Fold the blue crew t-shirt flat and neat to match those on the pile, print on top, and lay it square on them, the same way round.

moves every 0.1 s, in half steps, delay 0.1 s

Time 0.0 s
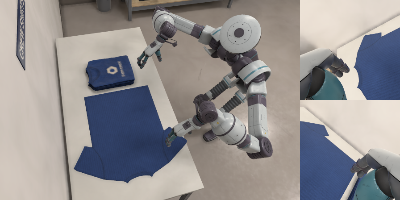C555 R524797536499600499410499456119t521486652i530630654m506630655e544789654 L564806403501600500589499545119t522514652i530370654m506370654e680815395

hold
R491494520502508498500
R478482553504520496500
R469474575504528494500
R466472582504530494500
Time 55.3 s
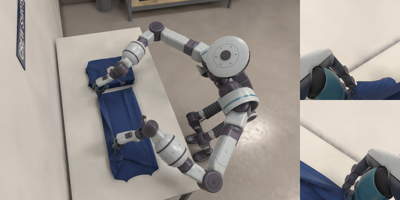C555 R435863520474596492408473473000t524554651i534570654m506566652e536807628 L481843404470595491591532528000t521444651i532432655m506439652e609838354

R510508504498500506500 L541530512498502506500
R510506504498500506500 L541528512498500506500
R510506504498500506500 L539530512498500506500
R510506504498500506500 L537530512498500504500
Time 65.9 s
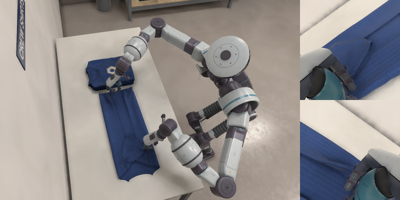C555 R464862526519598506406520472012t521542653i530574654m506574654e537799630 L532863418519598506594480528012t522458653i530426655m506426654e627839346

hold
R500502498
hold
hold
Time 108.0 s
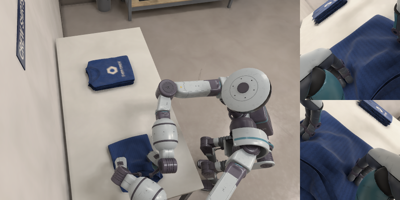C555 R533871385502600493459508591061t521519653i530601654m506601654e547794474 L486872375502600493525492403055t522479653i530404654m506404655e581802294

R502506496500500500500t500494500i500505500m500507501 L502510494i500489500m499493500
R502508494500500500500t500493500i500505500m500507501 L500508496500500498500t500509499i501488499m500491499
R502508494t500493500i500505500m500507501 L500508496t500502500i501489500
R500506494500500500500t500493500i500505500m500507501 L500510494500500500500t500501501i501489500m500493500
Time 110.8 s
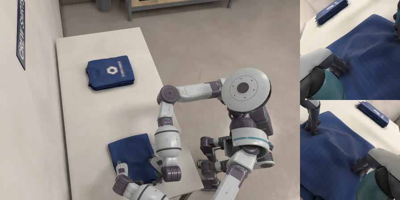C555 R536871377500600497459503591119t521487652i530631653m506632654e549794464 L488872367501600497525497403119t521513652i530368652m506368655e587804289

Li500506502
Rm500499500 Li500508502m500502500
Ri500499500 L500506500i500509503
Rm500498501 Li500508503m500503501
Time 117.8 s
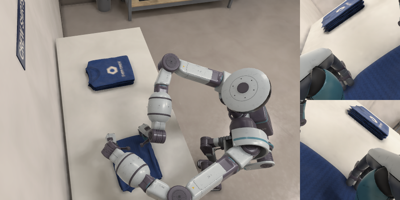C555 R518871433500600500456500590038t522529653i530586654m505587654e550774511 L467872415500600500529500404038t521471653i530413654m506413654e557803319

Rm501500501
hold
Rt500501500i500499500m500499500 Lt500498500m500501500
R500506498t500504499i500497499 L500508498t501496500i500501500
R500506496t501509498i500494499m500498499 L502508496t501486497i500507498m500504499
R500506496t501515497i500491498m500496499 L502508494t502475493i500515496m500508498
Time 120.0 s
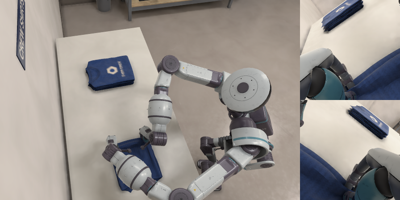C555 R519871429499600500456500590001t524551650i530572654m506572653e550775507 L469872411500600500529500404000t523448650i530427654m506428653e559804316

R502506494t502527488 L502508494t502475489
Rm501491496 Li500521491
L500508496t502474489i500522491m500510496
Ri499477491
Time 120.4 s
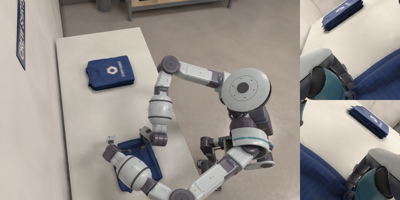C555 R519871429499600500456500590001t524551651i530572654m506572653e550775507 L469872411500600501529501404000t524449650i530427654m506429653e560804315

Rm500490496 Lt502474488
Lt502473488i498523491m501511496
Rt503528487
Ri501477490 Lm501511495
Lt502472487i498524490m501512495
hold
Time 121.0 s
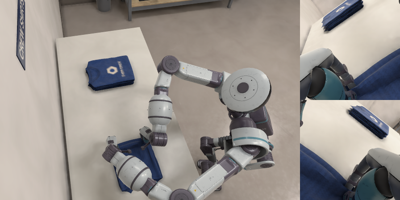C555 R519871429499600500456500590000t523551651i530572654m505571653e550775507 L469872411500600500529501404000t524449651i532428655m506429654e560804315

Rm501490496
Ri498477490 Lm500512494
Lt501471486
Rt502529487
Ri500476490
hold
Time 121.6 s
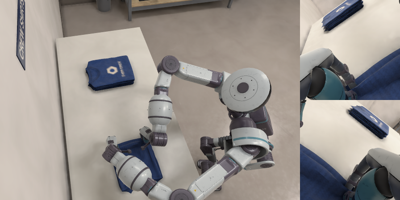C555 R519871429499600500456500590000t523551651i529572654m506571653e550775507 L469872410500600500529501404000t525449651i534428655m506430654e560804315

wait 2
Rm501490496
hold
R498500498t502530486 L502504498
R500490496m500490495 L502494494
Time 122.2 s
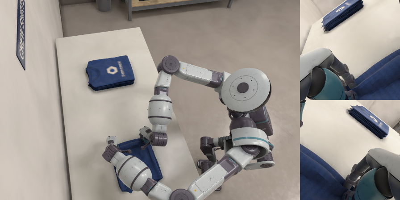C555 R519871429500600500456500590000t524551651i533571655m506570654e550775507 L469872410500600500529501404000t525449651i534428655m506430654e560804315

R502480492 L502486492e506484494
R504474490 L504478490
R504470490 L506470490
R504468490 L506466490
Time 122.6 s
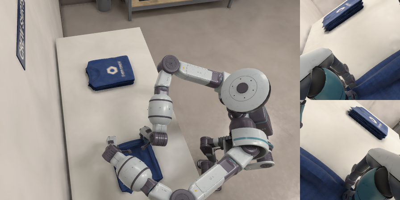C555 R520868427500600500456500590000t524551651i533571655m506569653e550773506 L469869409500600500529500404000t525449651i534429655m506431654e561801314

R503466488 L503464488t501470486
R503462488 L503462488
R505458488 L505460488
R507456486 L505458488e512480489
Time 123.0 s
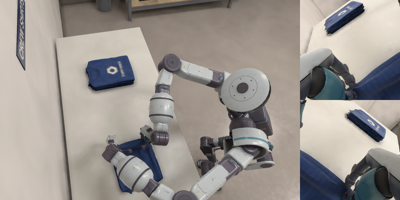C555 R520861425500600500456500590000t524552651i533571655m506569653e551769505 L470862407500600500529500404000t525449651i534429654m506431654e563799312

R505454486 L505454486e510474492
R503452488 L505450486
R505450488 L505450486
R505450488 L505448488i495523490
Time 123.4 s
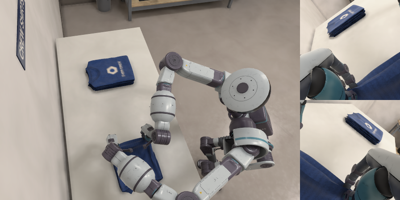C555 R521851422500600500456500590000t524552651i533571655m506569653e553764504 L471852404500600500529500404000t525449652i534429654m506431654e565795310

R505446486 L505446488
R505444488e514466491 L505444488
R503444488 L503442488e508474496
R503442488 L503442488e504474498
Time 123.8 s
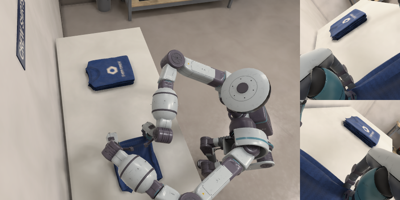C555 R522840419500600500456500590000t524552651i533571655m506568653e555758503 L472841401500600500529500404000t523449651i530429655m506432654e566791309

R505442488 L504442490e506474500
R505442488 L506444490e504478500
R503442488 L503442488e508478498
R504442490 L504442490e506478500
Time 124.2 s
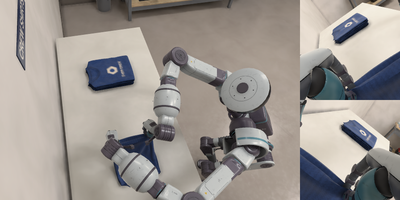C555 R523828417500600500456500590000t524552651i533571655m506568653e557752501 L473829399500600500529500404000t523449651i530429655m506432654e568786308

R504444492 L504444492e502476504
R502444496 L502442494
R500444498 L500444496
R500446498 L500446500
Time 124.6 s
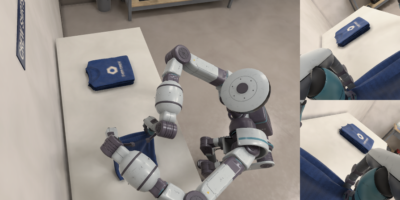C555 R524815415500600500456500590000t524552651i533571655m506568653e560746500 L474817397500600501529500404000t523449651i530429655m506432654e568781309

R500448500 L500450500
R500452500 L500450500
R500454500 L500452500e498474510
R498454502e516472499 L498454502
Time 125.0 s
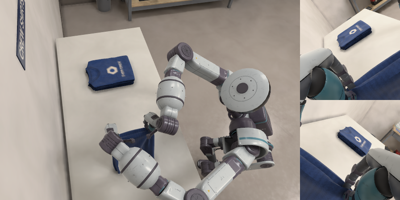C555 R524805415500600500456500590000t524552651i533571655m506568653e563742500 L474806397500600500529500404000t523449651i530429655m506432654e568778310

R498456502e520468499 L498458502
R498460502e520472497 L500462504
R498464502e518476499 L498466502
R498470502e516478499 L498468502
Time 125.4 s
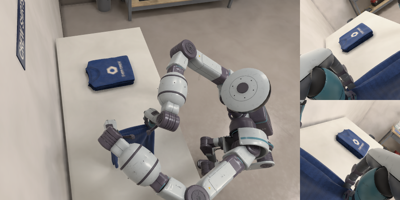C555 R524795415500600500456500590000t524552651i533571655m506568653e567736499 L473797397500600500529500404000t523449651i530429655m506432654e567773313

R498472502e514478499 L498470502
R500476502e512484499 L498474502
R500480502e510488500 L498482502
hold
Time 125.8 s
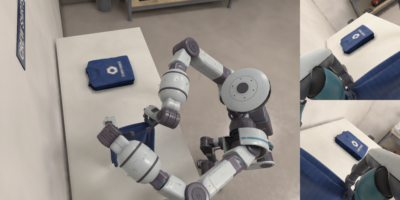C555 R523790416500600500456500590000t524552651i533571655m506568653e569732499 L473791398500600501529500404000t523449651i530429655m506432654e567770315

hold
L500500500
hold
hold
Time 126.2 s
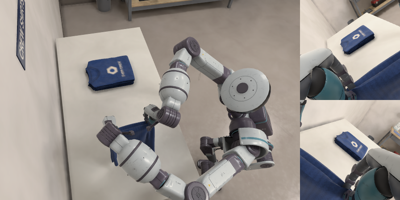C555 R523788416500600500456500590000t524552651i533571655m506568653e570731499 L473790398500600500529500404000t523449651i530429655m506432654e566770315

hold
L500498500
L500498498
hold
R502498500
hold
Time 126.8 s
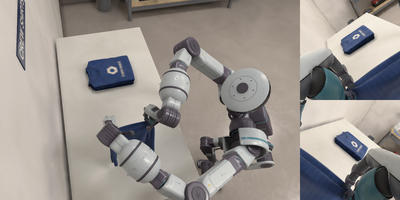C555 R523788416500600500456500590000t524552651i533571655m506568653e570731499 L473790398500600500529500404000t523449651i530429655m506432654e566770315

hold
R500500500
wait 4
R496494504500498500500 L498492502500498500500
R490486510500496500500 L494486502500496500500
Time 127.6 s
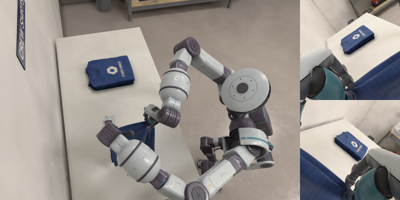C555 R523788416500600500456500590000t524552651i533571655m506568653e570731499 L473790398500600500529500404000t523449651i530429655m506432654e566770315

R487480515500494500500 L492480504500494500500
R485480517498494500500 L490480504500494500500
R485478517498492500500 L490476504500492502500
R483476521500490500500 L488476505500490502500
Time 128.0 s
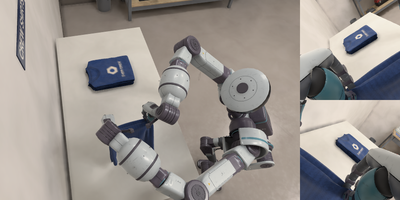C555 R521785418500600500453500588000t524552651i533571655m506568653e571731502 L471786398501600501533500406000t523449651i530429655m506432654e566769317

R479472523500490500500 L486474507498490500500
R477472523500490500500 L486474509500490500500
R475474527500490500500 L484474509500490500500e497478516
R473476529500488502500 L482474507500488500500
